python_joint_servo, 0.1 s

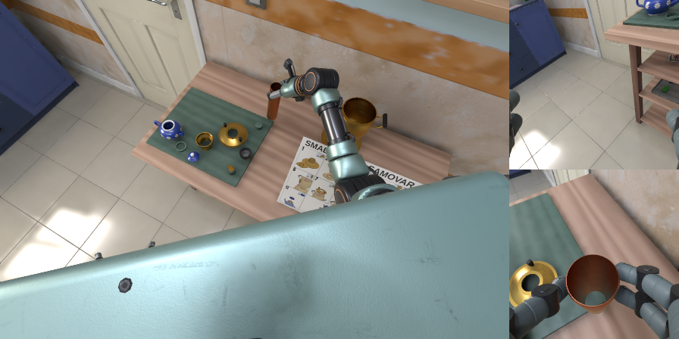R joints 18 7 84 25 -62 63, 663 -221 250, 64 27 -72, 39 -92 0, 37, tips 0 -29 145, 12 25 146, -12 25 146. L joints -50 15 92 45 26 49, 251 374 103, 88 21 -42, 8 -95 -30, 126, tips 0 75 145, 12 -74 147, -12 -74 147. Torso joints 888. Base. Camera 110 -12 867, 40 -9 -91, -22 -98 0
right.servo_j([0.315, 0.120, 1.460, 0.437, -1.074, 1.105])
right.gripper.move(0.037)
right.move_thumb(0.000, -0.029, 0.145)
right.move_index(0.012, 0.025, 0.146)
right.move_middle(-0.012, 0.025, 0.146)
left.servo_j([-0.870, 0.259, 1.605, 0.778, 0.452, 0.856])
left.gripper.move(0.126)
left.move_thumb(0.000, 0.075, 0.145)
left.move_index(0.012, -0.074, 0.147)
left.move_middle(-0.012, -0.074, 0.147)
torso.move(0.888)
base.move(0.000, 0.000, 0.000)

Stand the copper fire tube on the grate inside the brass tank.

right.servo_j([0.259, 0.203, 1.615, 0.397, -1.125, 1.298])
right.gripper.move(0.022)
right.move_thumb(0.000, -0.020, 0.143)
right.move_index(0.012, 0.018, 0.144)
right.move_middle(-0.012, 0.020, 0.144)
left.servo_j([-0.868, 0.259, 1.604, 0.778, 0.451, 0.856])
